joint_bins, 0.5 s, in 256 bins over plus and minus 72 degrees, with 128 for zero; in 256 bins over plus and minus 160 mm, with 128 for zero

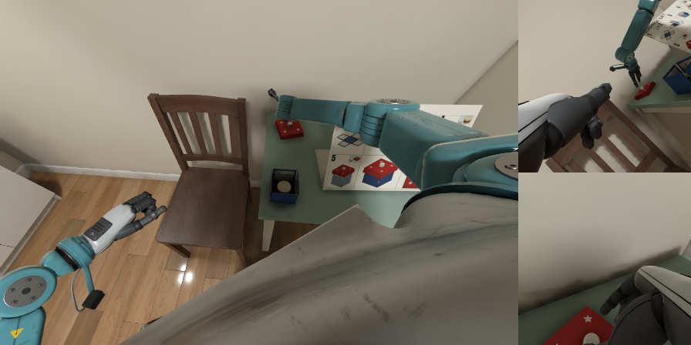R joints 59 41 -76 63 20 -70 141, 604 -458 76, 47 -4 -88, -2 -100 3, 27, tips 15 18 124, 15 76 125, 6 44 74. L joints -3 29 -9 122 -112 50 138, 393 127 155, 28 -41 -86, -50 71 -50, 0, tips 64 -96 80, 22 -62 93, 5 -63 98. Torso joints 364. Base. Camera 111 -33 627, 48 -26 -84, -48 -88 0

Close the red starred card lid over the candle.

125 121 128 114 125 136 129 59 128 131 128 128 124 128 128 128 128 128 128 128 128 128 128 128 0 128 128 128 128 128 128 128 128 128 128 128 128 128
